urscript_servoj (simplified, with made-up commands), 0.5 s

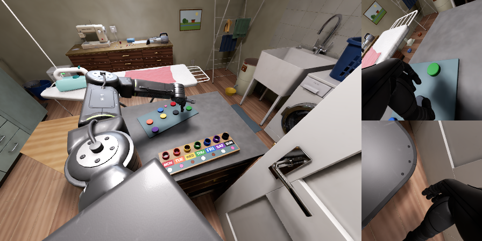R joints 1 14 -109 21 -35 -18 142, 41 -261 355, -49 -8 -87, 87 -2 -49, 81, tips 13 -10 103, 18 89 104, 3 90 105, -11 90 102, -24 88 86. L joints 87 80 -107 102 47 -56 77, 501 476 862, 0 -1 -100, -80 -59 0, 18, tips 14 -18 91, 14 -60 92, 5 -37 63, -8 -33 56, -18 -33 50. Torso joints 692. Base. Head 48 47. Camera 105 61 1363, 46 51 -73, 74 -67 0
right: servoj([0.0114, 0.2495, -1.9015, 0.3717, -0.6176, -0.3074, 2.4756])
right: rq_move(0)
right: set_thumb([0.013, -0.010, 0.103])
right: set_index([0.018, 0.089, 0.104])
right: set_middle([0.003, 0.090, 0.105])
right: set_ring([-0.011, 0.090, 0.102])
right: set_little([-0.024, 0.088, 0.086])
left: servoj([1.5112, 1.3948, -1.8630, 1.7751, 0.8180, -0.9768, 1.3472])
left: rq_move(199)
left: set_thumb([0.014, -0.018, 0.091])
left: set_index([0.014, -0.060, 0.092])
left: set_middle([0.005, -0.037, 0.063])
left: set_ring([-0.008, -0.033, 0.056])
left: set_little([-0.018, -0.033, 0.050])
set_torso([0.692])
set_base([0.000, 0.000, 0.0000])
set_head([0.8399, 0.8167])

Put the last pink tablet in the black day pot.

right: servoj([0.0115, 0.2494, -1.9015, 0.3717, -0.6167, -0.3074, 2.4746])
left: servoj([1.4418, 1.4681, -1.8313, 1.4335, 0.9930, -0.7678, 1.0995])
left: rq_move(203)
left: set_thumb([0.014, -0.019, 0.091])
left: set_middle([0.005, -0.036, 0.063])
left: set_little([-0.018, -0.033, 0.049])
